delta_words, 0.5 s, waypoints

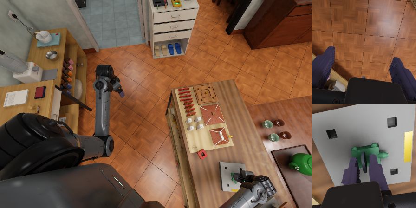R 519 904 -149, 0 100 0, -8 0 -100, 20. L -258 734 379, 0 100 0, 76 0 -65, 94. Base. Head 41 69. Camera 1762, 0 93 36, 100 0 0

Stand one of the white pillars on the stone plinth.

R left 27 up 52 away 43 ccw 2 open 18 B500500500
